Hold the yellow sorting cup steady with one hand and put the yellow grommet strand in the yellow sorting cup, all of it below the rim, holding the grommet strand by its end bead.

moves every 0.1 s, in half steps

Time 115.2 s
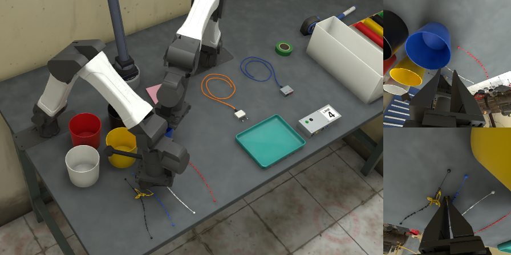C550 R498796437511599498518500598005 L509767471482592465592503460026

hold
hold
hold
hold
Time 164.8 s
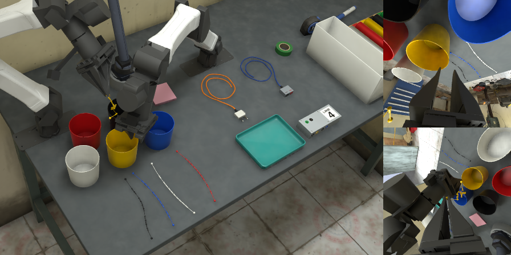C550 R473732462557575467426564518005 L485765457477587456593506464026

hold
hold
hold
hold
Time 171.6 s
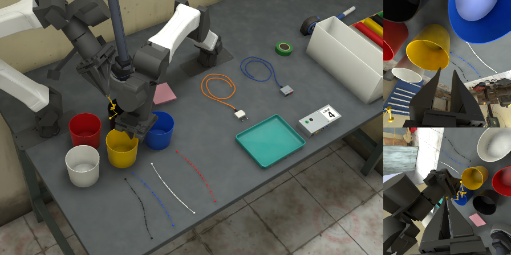C550 R473732462557575467425564518005 L485765457477587456593506464026

hold
hold
hold
hold
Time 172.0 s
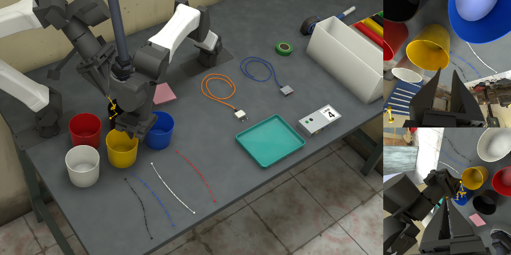C550 R473732462557575467425564518005 L485765457477587456593506464026

L496518501
L494532501500500502500
L495544503
L495540503
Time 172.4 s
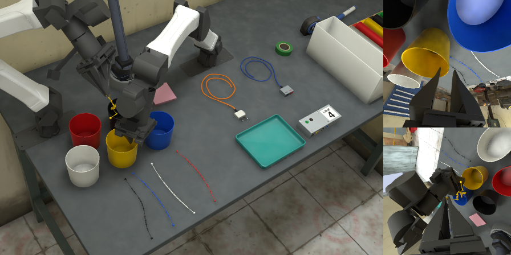C550 R473732462557575467425564518005 L484771458477587457593506464026

L498530502
L496518499497500504497
L498506502
hold
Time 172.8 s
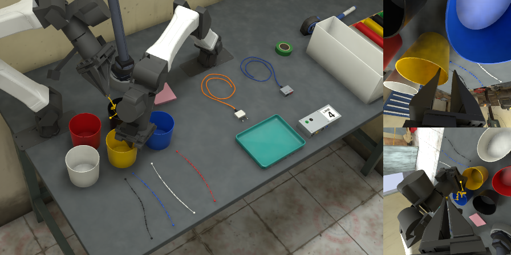C550 R473732462557575467425564518005 L484775458477587456593507464026

L495498503
L498498502500500502497
hold
L496496501500500502497
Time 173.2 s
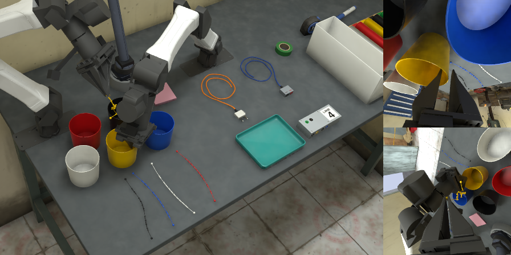C550 R473732462557575467425564518005 L484775458476587456593507464017

hold
L498494500500500502497
hold
L498494502500500500497
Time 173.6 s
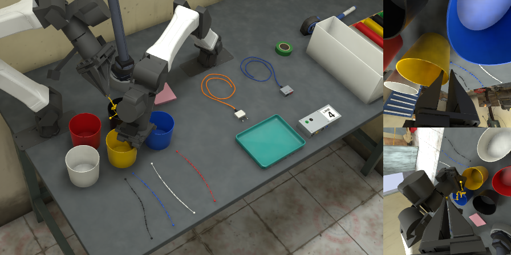C550 R473732462557575467425564518005 L484775458476587456593507464011

L498494500
L500494498498500502497
hold
L496500501500500500497
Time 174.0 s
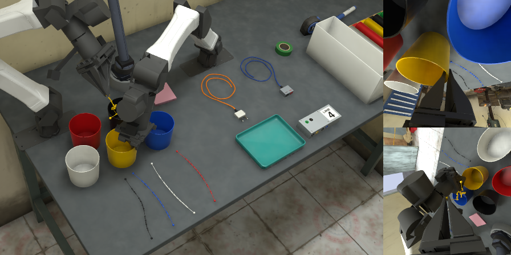C550 R473732462557575467425564518005 L484775458476586456593507464005

L498498502500500500500
hold
hold
hold
